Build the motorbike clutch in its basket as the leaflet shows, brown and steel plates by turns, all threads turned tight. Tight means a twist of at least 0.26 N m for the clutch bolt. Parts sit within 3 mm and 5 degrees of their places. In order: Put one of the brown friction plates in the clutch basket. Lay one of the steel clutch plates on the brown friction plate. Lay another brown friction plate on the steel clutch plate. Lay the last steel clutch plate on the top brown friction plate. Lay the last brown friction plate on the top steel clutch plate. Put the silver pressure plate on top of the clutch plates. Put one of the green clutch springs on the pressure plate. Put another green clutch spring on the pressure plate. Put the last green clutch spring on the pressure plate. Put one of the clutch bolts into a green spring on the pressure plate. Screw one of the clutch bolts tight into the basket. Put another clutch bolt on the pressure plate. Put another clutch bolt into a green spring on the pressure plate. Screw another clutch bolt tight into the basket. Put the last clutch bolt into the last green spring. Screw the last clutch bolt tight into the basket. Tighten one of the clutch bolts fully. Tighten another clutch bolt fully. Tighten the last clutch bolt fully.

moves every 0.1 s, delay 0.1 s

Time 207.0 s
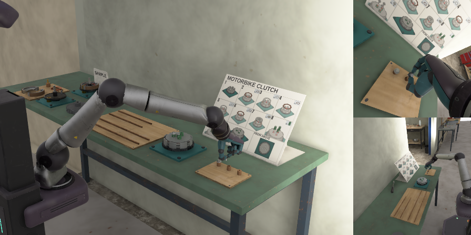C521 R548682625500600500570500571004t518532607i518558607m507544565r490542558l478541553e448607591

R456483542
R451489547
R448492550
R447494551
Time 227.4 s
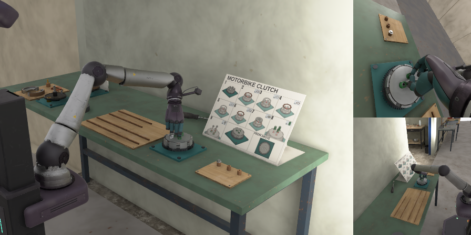C521 R502679669500600500504500400000t517537606i519555607m506544570r490541562l478540556e420610659

Rm500500502r500500502
R500501499500496500500m500500502l500500501
R500500498500477500500m500500502r500499501e486482487
R501498498500454500500m500500502l501499501
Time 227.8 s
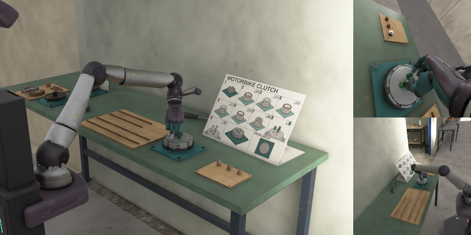C521 R503679669500600500506500400005t517533607i518562608m506544572r490541565l478540558e420610659

R500498498500436500500m500500502r500499501
R500498498500428500500
R500500499500425500500
R500500499500426500500
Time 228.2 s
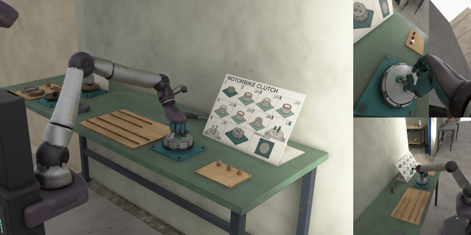C521 R503679668499600500567500426005t517532607i518562608m506544574r490540566l479539559e411598649

R500501499500431499500
R500501500501436499500
R500500500501442499500
R501499500501448499500
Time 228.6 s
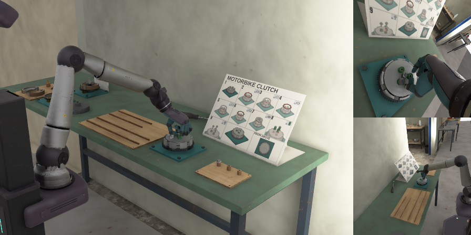C521 R503679668498600500600502493005t517532607i518562608m506544574r490540566l479539559e406589631

R502499499501452499500
R502499499501455499500
R502499499501455499500
R502499500501454499500
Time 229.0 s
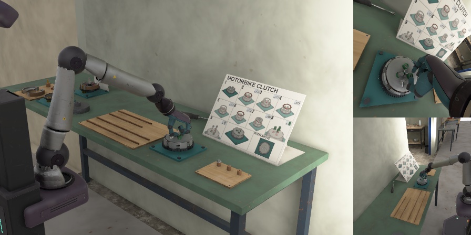C521 R503679668499600499589502545005t517532607i518562608m506544574r490540566l479539559e411587618

R502500500501453500500
R502499501502447500500
R501499502502438500500
R501499502502430500500
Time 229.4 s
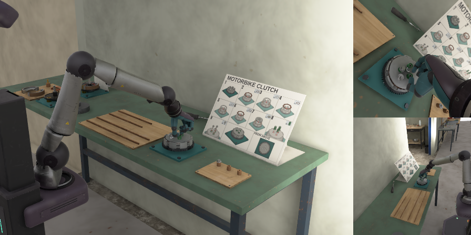C521 R504679669500600498553502585005t517532607i518562608m506544574r490540566l479539559e420589608

R500499502502426501500
R500500501501425501500
R499501500501425501500
R499502499500425501500
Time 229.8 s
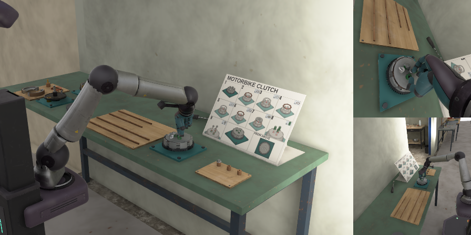C521 R504678670501600499475501597005t517532607i518562608m506544574r490540566l479539559e440599601

R498503499500426501500t501502499i500499500
R499504499499442501500t500505499i500496500
R499503499499464502500t500505500
Rt500503500i500496500
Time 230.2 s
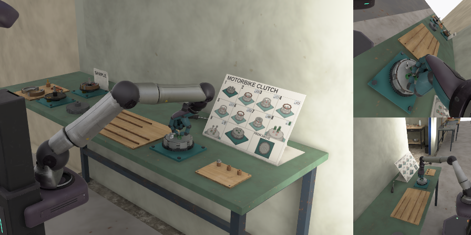C521 R504678670501600501415500553002t517535606i518560608m506544574r490540566l479539559e456614608

Ri500496500
Rt500501500i500496500
Rt500496500i500496500
Ri501496500
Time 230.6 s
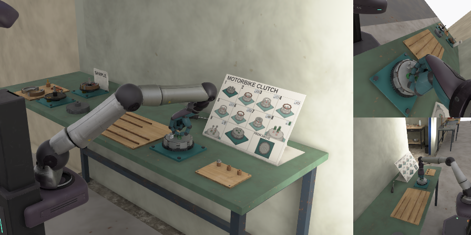C521 R504679670499600500411500546000t517538606i519555608m506544574r490540566l479539559e459618611

Rt500500499i500499499
Rt500500501i500501500
Rt500504500i500499500
Rt500504500
Rt500505500
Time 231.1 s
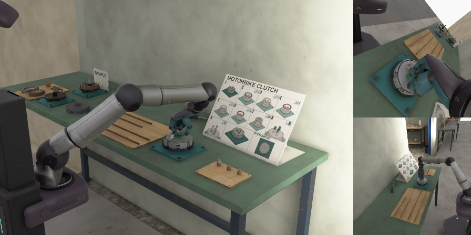C521 R504679670499600500411500546000t517536607i519554608m506544574r490540566l479539559e459618611

R499501499500516499500t500504500
R500501499500539499500t500504500
R500500498500560499500t500502498i500498498
R501500498501571500500t501504497i501495497m500500497r500500497l500500498
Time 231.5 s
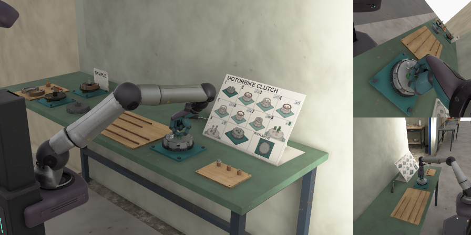C521 R504679670500600499419500558000t517540607i519553608m506544574r490540566l479539559e457615608

R500500498501574500500t500501499i500497499
R500501497501575500500m500500497r500500497l501500497
R500501497500576500500t500501499m500500497r500500497
R500501496500576499500m500500497r500501498l500501498
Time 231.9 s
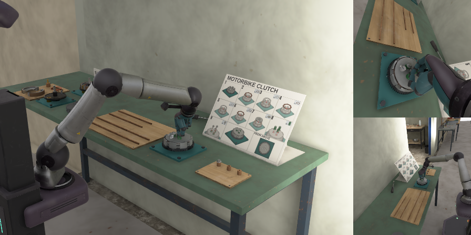C521 R504679669499600499485501599000t517540606i519552608m506544571r490540563l479539557e441600600

R500500496500570499500
R499499497501561498500r500501499
R499499498501553498500
R499500499501548498500
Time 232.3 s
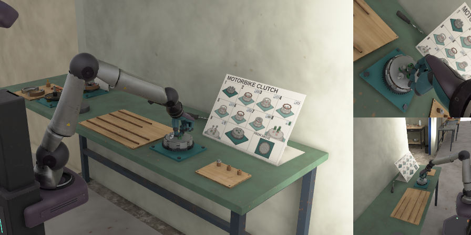C521 R504680668499600499560502580000t517540606i519552608m507544569r490541561l478540555e421589607

R498500500500545499500
R498500500500544499500
R499500500500545499500i500499499
R499500500499549499500
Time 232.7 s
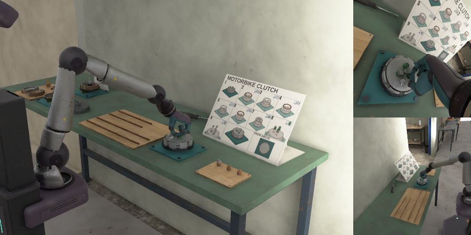C521 R503680668499600500592501540000t517540606i519551608m507544569r490541561l478540555e411587618

R500499500499553499500
R499499500499559499500
R499499500499566499500
R499499500499571499500
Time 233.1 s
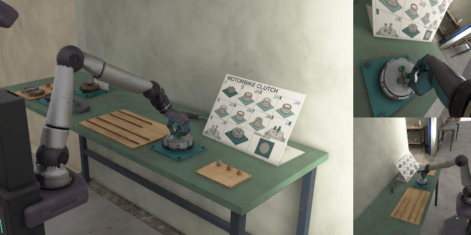C521 R503680668499600501599501484000t517540606i519552607m507544569r490541561l478540555e406589631

R498500501498574500500
R498501501498575500500e532543556
R497502502499575501500
R497502502499563501500
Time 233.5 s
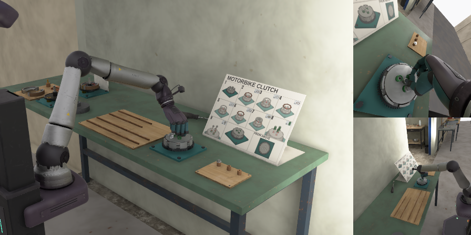C521 R503679668501600501557500418000t517540606i519552607m507544569r490541561l478540555e410599650

R497502502499541501500
hold
hold
hold
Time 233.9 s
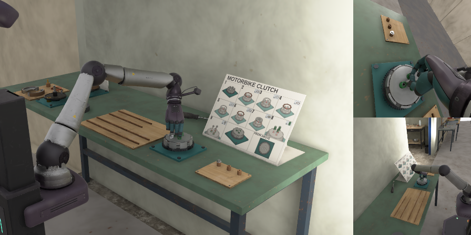C521 R503679669501600500505500400000t517540606i519552607m507544569r490541561l478540555e420609659

hold
hold
Rt501499500i500502500m500500501r500500501l501500501
Rt500496500i499507500m500499503r500499503l501499502
Rt500493501i499510500m500499504r500498504l500499504
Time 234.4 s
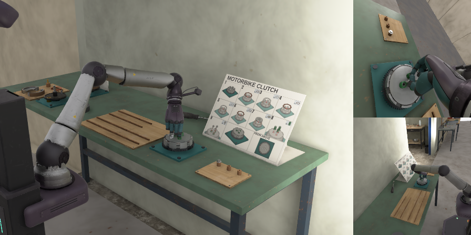C521 R502679669500600500504499400000t518539606i519553607m507544569r490541561l479540556e420610659

R500500499l500499503
Rm500500502r500500502
R500500499500496500500m500501502l500500501
R500500498501477500500r500501501
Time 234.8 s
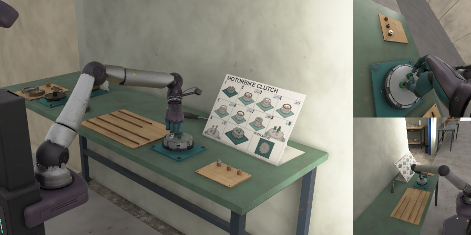C521 R502679669500600500504500400004t517533607i518562608m507543573r490540565l479539559e420610659

R500499498501454500500
R500498498500436500500
R500499498500428500500
R500500499500425500500i500499500
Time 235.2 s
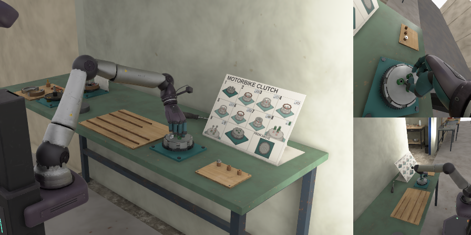C521 R503679668500600500550500413005t517533607i518562608m507544574r490540566l478539559e413602654

R500501499500425500500
R500500500500430499500
R500500500500436499500
R501500500501442499500
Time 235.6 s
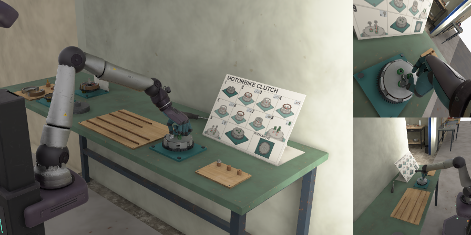C521 R503679668498600500597502476005t517533607i518561608m507544574r490540566l478539559e406590636

R501500499501448499500
R502499499501452498500
R501499499501455498500
R502499500501455499500
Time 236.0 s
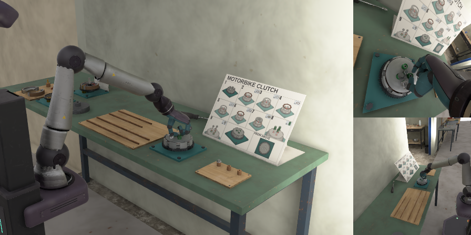C521 R503679668499600499594501534005t517533607i518561608m507544574r490540566l478539559e409587621

R502500500501454500500
R502500500501453500500
R501499501502447500500
R501499502502438500500
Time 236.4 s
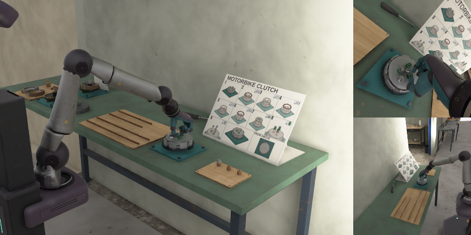C521 R504679668499600498566502575005t517533607i518561608m507544574r490540566l478539559e417588610

R501499502502430500500
R500499502502426500500
R500499501502425501500
R499500500501425501500
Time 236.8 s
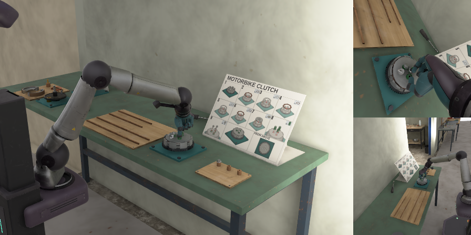C521 R504679669501600499496501600005t517533607i518561608m507544574r490540566l478539559e434595602

R499502499500425501500
R498503499500426501500t500502499i500499500
R499504499499442501500t500504500i500496501
R499504499499464502500t500504500
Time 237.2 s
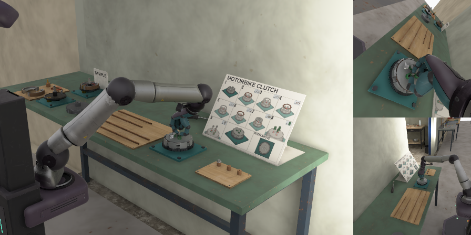C521 R504678670501600501423500564004t517534606i518561607m507544574r490540566l478539559e453610605

Rt500503500i500496500
Ri501495500
Rt500501500i501495500
Rt500502500
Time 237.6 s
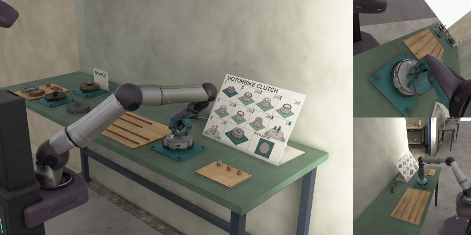C521 R504679670500600500411499546000t517537606i519555608m507544574r490540566l478539559e459617611

Rt500502500i500497500
Rt500504500
R499500499500517499500t500504500
R500500499500539499500t500501499i500499499
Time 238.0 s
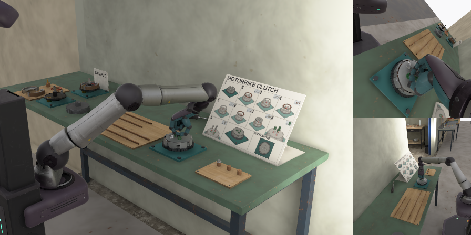C521 R504679670499600500412500547000t517540607i519552609m507544574r490540566l478539559e459617611

R500500498500560500500t501502498i501496498m500500499r500500499l501500499
R500500498500570500500m500500497r500500497l501500498
R500501498500574500500l501500497
R500500497500576500500t500502499m500500497r500500497
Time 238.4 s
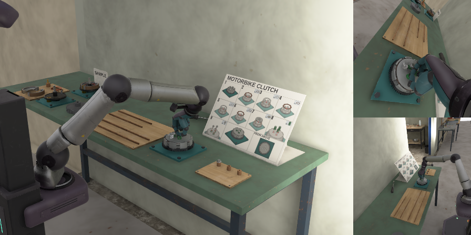C521 R504679670500600499455501589000t518540606i519551608m507544572r490540564l479539558e450607603

R500501497501576499500i500498498m500500497r500501498l500501498
R500501496501576499500r500501498
R500501497501569499500l500501499
R499500497501561499500l500500499
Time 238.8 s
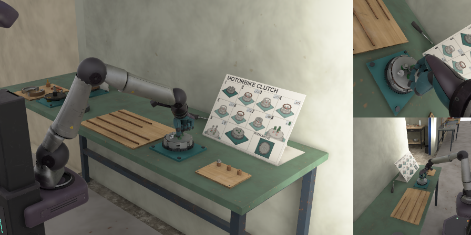C521 R504680669499600499536501593000t518540606i519551607m507544569r490541561l479540556e430593603

R499500498500553499500
R499500499500548499500i500499499
R499500499500546499500t500501499
R499500500500545499500
